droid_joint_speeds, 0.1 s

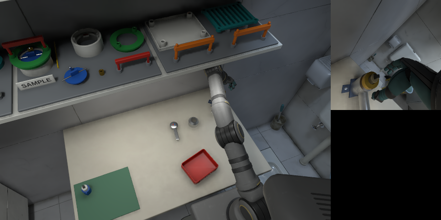R joints -8 60 -43 41 1 76 75, 614 -181 146, 0 0 -100, 2 -100 0, 62, tips 13 2 104, 18 77 106, 3 77 106. Torso joints 506. Base. Camera -10 374 1053, 54 -21 -81, -34 -94 1

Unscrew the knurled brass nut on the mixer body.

[0.07, 0.22, 0.05, -0.16, 0.03, -0.05, 0.09, 0.29, 0.000, 0.010, 0.000, 0.000, 0.000, 0.000, 0.000, 0.020, 0.000, 0.000, 0.000, 0.000, 0.00]
